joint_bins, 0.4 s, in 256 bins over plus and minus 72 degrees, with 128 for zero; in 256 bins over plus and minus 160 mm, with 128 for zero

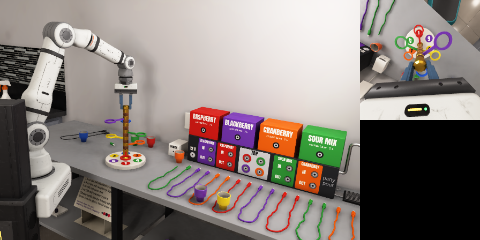R joints 40 16 99 0 65 -46, 446 -319 1161, 0 -1 -100, -12 99 -1, 33. Torso joints 558. Base. Camera -1110 -522 1518, 97 -5 -26, -4 -100 5

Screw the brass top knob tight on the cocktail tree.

128 128 128 129 128 209 55 128 128 128 128
